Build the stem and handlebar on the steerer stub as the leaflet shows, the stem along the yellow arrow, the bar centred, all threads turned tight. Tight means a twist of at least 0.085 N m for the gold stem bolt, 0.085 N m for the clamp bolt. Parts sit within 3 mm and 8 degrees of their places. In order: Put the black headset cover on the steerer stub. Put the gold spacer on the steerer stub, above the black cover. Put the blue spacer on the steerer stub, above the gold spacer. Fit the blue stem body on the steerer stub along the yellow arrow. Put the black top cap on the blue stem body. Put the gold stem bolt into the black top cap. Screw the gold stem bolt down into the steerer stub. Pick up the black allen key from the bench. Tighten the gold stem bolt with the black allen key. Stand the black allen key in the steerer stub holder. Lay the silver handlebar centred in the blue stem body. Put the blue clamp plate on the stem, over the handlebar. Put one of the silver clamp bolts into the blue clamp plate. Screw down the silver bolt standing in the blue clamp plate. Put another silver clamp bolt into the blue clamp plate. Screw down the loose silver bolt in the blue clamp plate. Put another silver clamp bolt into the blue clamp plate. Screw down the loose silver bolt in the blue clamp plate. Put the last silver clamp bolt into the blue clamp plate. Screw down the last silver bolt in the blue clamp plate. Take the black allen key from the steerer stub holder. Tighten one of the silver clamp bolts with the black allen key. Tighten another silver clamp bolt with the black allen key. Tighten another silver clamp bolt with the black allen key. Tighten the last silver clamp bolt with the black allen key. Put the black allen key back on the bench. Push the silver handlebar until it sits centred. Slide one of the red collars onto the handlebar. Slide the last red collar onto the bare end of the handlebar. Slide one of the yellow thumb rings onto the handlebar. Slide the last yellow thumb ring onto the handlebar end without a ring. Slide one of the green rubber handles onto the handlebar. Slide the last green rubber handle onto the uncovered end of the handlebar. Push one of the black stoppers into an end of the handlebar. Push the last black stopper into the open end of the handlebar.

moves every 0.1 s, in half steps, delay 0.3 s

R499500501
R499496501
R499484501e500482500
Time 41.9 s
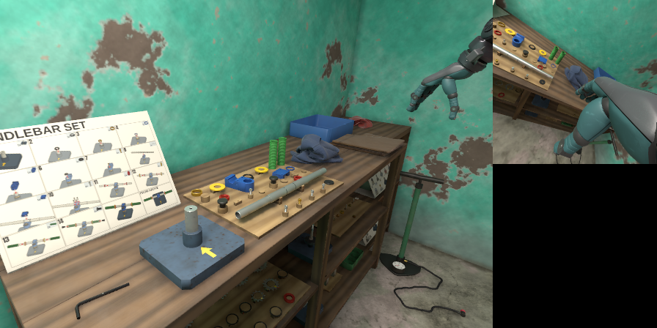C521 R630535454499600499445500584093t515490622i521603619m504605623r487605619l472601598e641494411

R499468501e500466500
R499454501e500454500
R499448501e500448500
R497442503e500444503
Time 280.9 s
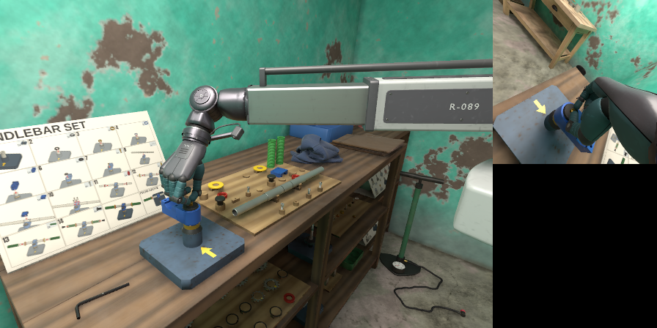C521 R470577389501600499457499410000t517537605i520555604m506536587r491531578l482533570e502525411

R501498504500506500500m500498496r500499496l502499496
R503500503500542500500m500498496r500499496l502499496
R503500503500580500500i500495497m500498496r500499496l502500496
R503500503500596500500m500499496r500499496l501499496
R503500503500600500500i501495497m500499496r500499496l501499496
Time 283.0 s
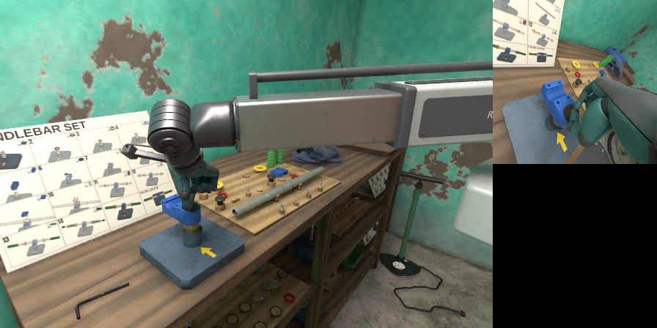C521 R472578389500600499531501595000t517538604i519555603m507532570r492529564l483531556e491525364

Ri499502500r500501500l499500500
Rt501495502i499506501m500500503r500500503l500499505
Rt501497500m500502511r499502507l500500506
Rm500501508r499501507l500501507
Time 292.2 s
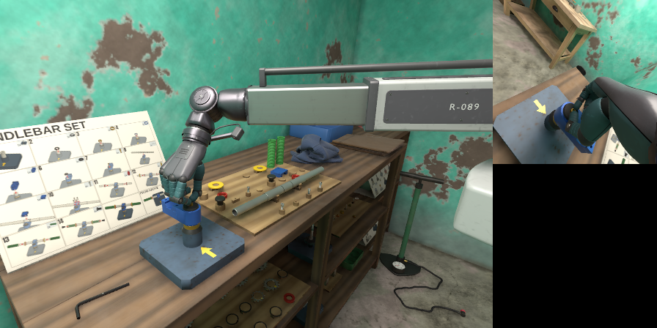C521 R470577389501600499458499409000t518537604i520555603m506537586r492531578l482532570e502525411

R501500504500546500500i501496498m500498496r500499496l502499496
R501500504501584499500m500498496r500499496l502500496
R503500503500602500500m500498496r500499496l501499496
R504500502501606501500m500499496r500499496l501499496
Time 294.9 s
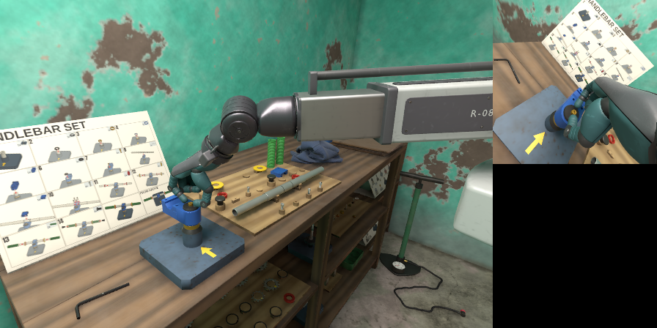C521 R471578390501600499411501546002t517530605i519561604m507533579r492529570l483531562e522525380

R496498507499394501500m500501502r500501503l500501502
R494498505497394500500r500501502l500501502
R494498503496394501500
R494498500496394501500
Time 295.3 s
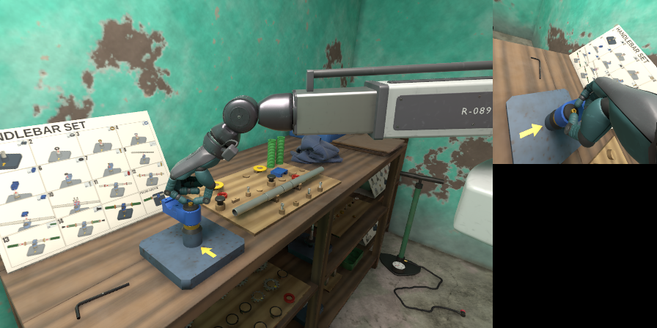C521 R471578390502600500401502485000t517534604i519561604m506535586r492531576l482532569e521525397

R494498500497402500500
R497498503496438498500
R500500503496478498500
R503500503499496499500
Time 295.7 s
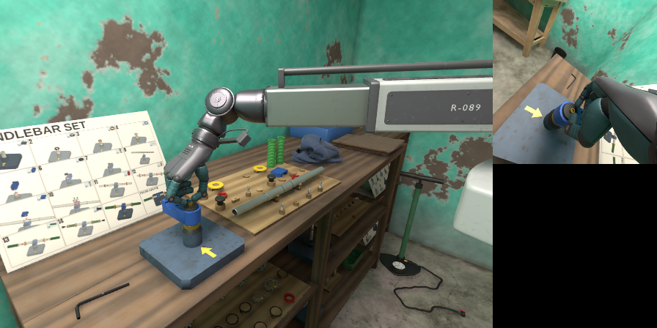C521 R469578389500600500442500419000t517534604i519561604m506536587r492532578l482532570e505525410

hold
hold
R503500500
R507500499t500501500i500499500
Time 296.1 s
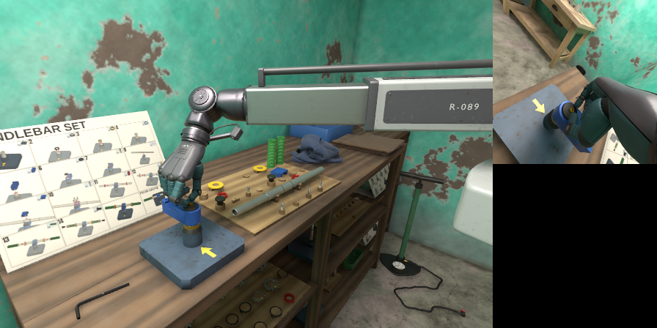C521 R469577390501600499458499409000t517534604i519561604m506536587r492532578l482532570e502525411

Rt500505500i500496499
hold
Ri500496499
Rt500499500i500496499
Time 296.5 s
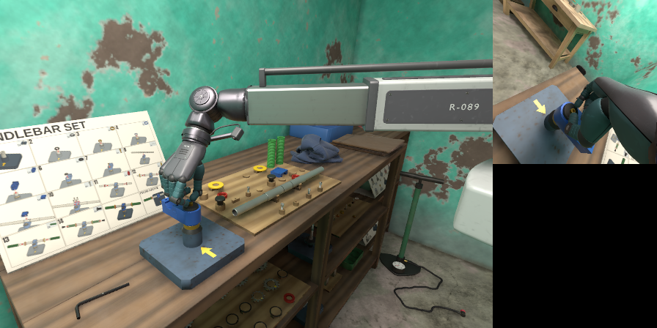C521 R470578389501600499458499409000t517535604i519560604m506536587r492532578l482532570e502525411

Rt500497500i500496500
Ri500496499
Rt500502499i500499499m500500499
R501500504500508500500t501507498i501497498m500498496r500499496l501499497
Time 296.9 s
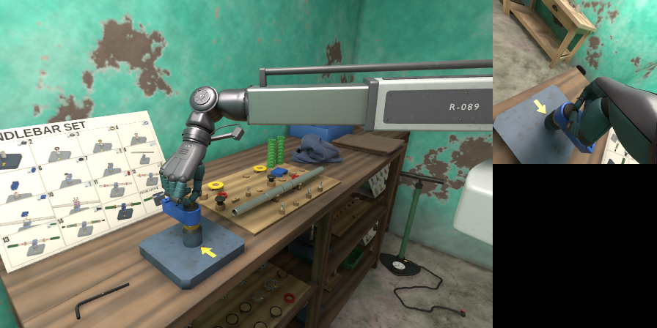C521 R470578389501600499458499409000t517536604i519555603m506536587r492532578l482532570e502525411

R501500504500544500500i501497498l502499496
R501500504500584500500t501505498i501496498m500498496r500499496
R503500503500602500500t501505497m500498496r500499496l502500496
R504500502501606501500m500498496r500499496l501499496
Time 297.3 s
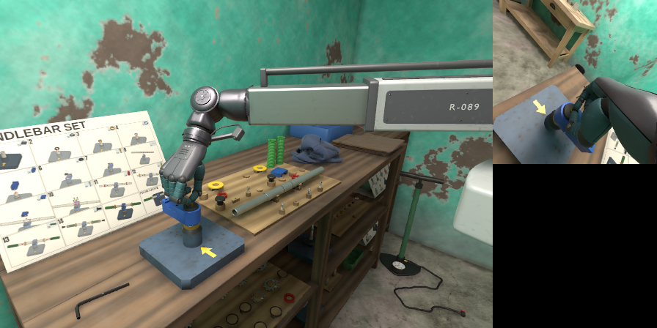C521 R470578389501600499445500416000t517537604i520555603m506535584r492531575l482532567e506525410

R506500500501606501500m500499496r500499496l501499496
R504500499501606501500m501499496r500499496l501499496
R503500497501606501500m501499496r500499496l501500496
R501500499501598501500m500499496r500499496
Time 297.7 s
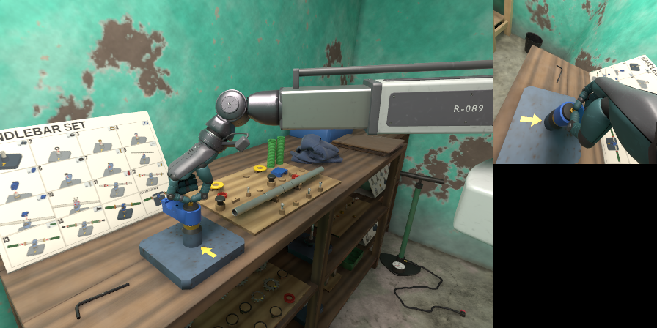C521 R471578390502600499402502480000t516538604i520555603m506532579r492530571l483531562e521525396

R499500499503562503500m500499496r500499496
Rm500500497r500500496l500501498
Rt505505497m500500497
Rm500501498r500500497
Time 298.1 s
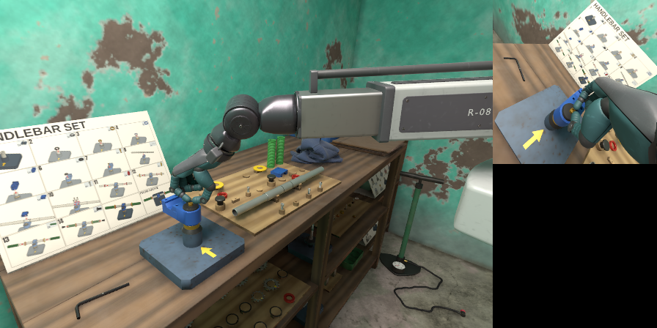C521 R472578390501600499410501545000t514538604i520554603m507531574r492529567l484530558e523525381

Rt504504498i500497498
Rt501501499i500499499m500500501r499500500
Rt500499500i500501500r500500501
hold
Rt501498500
Ri500502501
